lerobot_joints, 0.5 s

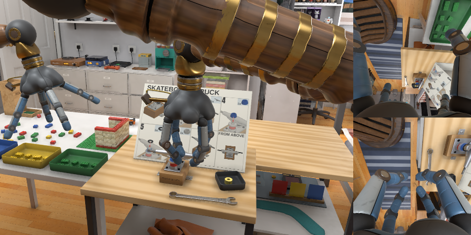R joints 86 72 -104 142 69 -94 100, 409 -299 190, 0 0 -100, 74 -67 0, 36, tips 0 -27 179, 27 0 179, 0 28 179, -28 0 179. L joints 59 75 -100 133 74 -79 -53, 496 155 199, 4 -27 -96, 61 77 -19, 195, tips 0 110 179, 144 0 159, 0 -110 179, -146 0 158. Torso joints 407. Base. Camera -274 -456 543, 91 25 -34, 27 -96 2
{"right_j1.pos": 85.6, "right_j2.pos": 72.3, "right_j3.pos": -104.5, "right_j4.pos": 142.2, "right_j5.pos": 68.5, "right_j6.pos": -94.1, "right_j7.pos": 100.3, "right_grip.pos": 18, "right_thumb_x.pos": 0.0, "right_thumb_y.pos": -27.4, "right_thumb_z.pos": 179.0, "right_index_x.pos": 27.2, "right_index_y.pos": -0.3, "right_index_z.pos": 178.6, "right_middle_x.pos": 0.4, "right_middle_y.pos": 28.4, "right_middle_z.pos": 178.8, "right_ring_x.pos": -28.1, "right_ring_y.pos": 0.4, "right_ring_z.pos": 179.1, "left_j1.pos": 59.0, "left_j2.pos": 74.8, "left_j3.pos": -99.6, "left_j4.pos": 133.3, "left_j5.pos": 73.8, "left_j6.pos": -78.9, "left_j7.pos": -52.6, "left_grip.pos": 100, "left_thumb_x.pos": 0.0, "left_thumb_y.pos": 109.8, "left_thumb_z.pos": 178.6, "left_index_x.pos": 144.0, "left_index_y.pos": 0.2, "left_index_z.pos": 159.4, "left_middle_x.pos": -0.2, "left_middle_y.pos": -109.6, "left_middle_z.pos": 179.0, "left_ring_x.pos": -145.9, "left_ring_y.pos": 0.0, "left_ring_z.pos": 157.6, "t1.pos": 406.8, "forward.pos": 0.0, "left.pos": 0.0, "turn_left.pos": 0.0}

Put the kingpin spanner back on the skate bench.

{"done": true}
